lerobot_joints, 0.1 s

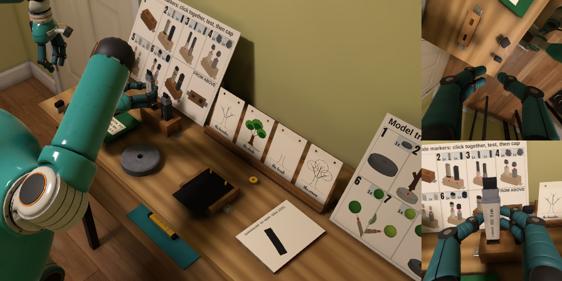R joints 150 8 -124 106 -138 93 59, 559 88 118, 99 -2 -15, -2 -100 0, 21, tips 0 -19 145, 12 19 146, -12 19 146. L joints 127 105 -78 125 -68 94 -102, 396 325 164, 1 0 -100, -87 -49 -1, 19, tips 0 19 146, 12 -17 147, -12 -17 146. Torso joints 347. Base. Camera -109 -860 980, 51 53 -68, 72 -69 1
{"right_j1.pos": 150.4, "right_j2.pos": 8.0, "right_j3.pos": -123.8, "right_j4.pos": 106.3, "right_j5.pos": -137.7, "right_j6.pos": 93.1, "right_j7.pos": 58.6, "right_grip.pos": 17, "right_thumb_x.pos": 0.0, "right_thumb_y.pos": -19.4, "right_thumb_z.pos": 144.6, "right_index_x.pos": 11.5, "right_index_y.pos": 19.2, "right_index_z.pos": 145.8, "right_middle_x.pos": -11.5, "right_middle_y.pos": 19.1, "right_middle_z.pos": 146.1, "left_j1.pos": 126.7, "left_j2.pos": 105.3, "left_j3.pos": -78.2, "left_j4.pos": 125.3, "left_j5.pos": -68.1, "left_j6.pos": 94.1, "left_j7.pos": -101.7, "left_grip.pos": 15, "left_thumb_x.pos": 0.0, "left_thumb_y.pos": 18.6, "left_thumb_z.pos": 145.7, "left_index_x.pos": 11.5, "left_index_y.pos": -17.3, "left_index_z.pos": 146.5, "left_middle_x.pos": -11.5, "left_middle_y.pos": -17.3, "left_middle_z.pos": 146.4, "t1.pos": 346.9, "forward.pos": 0.0, "left.pos": 0.0, "turn_left.pos": 0.0}

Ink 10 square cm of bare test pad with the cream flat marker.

{"right_j1.pos": 149.7, "right_j2.pos": 7.6, "right_j3.pos": -124.3, "right_j4.pos": 105.7, "right_j5.pos": -138.2, "right_j6.pos": 93.1, "right_j7.pos": 58.8, "right_grip.pos": 5, "right_thumb_x.pos": 0.0, "right_thumb_y.pos": 8.6, "right_thumb_z.pos": 130.6, "right_index_x.pos": 11.5, "right_index_y.pos": -3.8, "right_index_z.pos": 136.8, "right_middle_x.pos": -11.5, "right_middle_y.pos": -5.9, "right_middle_z.pos": 134.1, "left_j1.pos": 126.7, "left_j2.pos": 105.3, "left_j3.pos": -78.2, "left_j4.pos": 125.3, "left_j5.pos": -68.1, "left_j6.pos": 94.1, "left_j7.pos": -101.7, "left_grip.pos": 15, "left_thumb_x.pos": 0.0, "left_thumb_y.pos": 18.7, "left_thumb_z.pos": 145.9, "left_index_x.pos": 11.5, "left_index_y.pos": -17.4, "left_index_z.pos": 146.4, "left_middle_x.pos": -11.5, "left_middle_y.pos": -17.0, "left_middle_z.pos": 146.5, "t1.pos": 347.0, "forward.pos": 0.0, "left.pos": 0.0, "turn_left.pos": 0.0}
